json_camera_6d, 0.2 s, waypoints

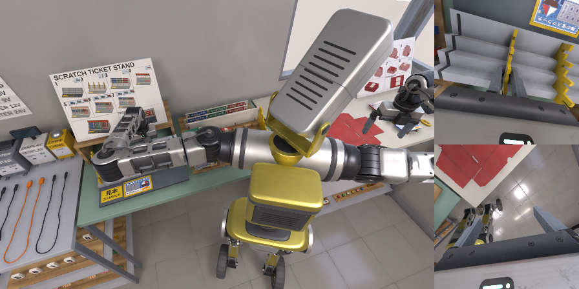R 611 -45 780, 3 66 75, 98 13 -16, 110. L -323 16 1011, 3 66 75, -94 28 -20, 20. Base. Camera 852, -3 -66 -75
{"right": {"position": [0.611, -0.045, 0.780], "rotation": [0.200, -0.739, 0.643, 0.979, 0.129, -0.156], "gripper": 0.110}, "left": {"position": [-0.323, 0.016, 1.011], "rotation": [0.338, 0.701, -0.627, -0.940, 0.276, -0.198], "gripper": 0.020}, "base": [0.000, 0.000, 0.000]}

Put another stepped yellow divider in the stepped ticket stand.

{"right": {"position": [0.611, -0.045, 0.780], "rotation": [0.200, -0.739, 0.643, 0.979, 0.129, -0.156], "gripper": 0.110}, "left": {"position": [-0.324, -0.003, 0.991], "rotation": [0.339, 0.701, -0.627, -0.940, 0.274, -0.201], "gripper": 0.026}, "base": [0.000, 0.000, 0.000]}
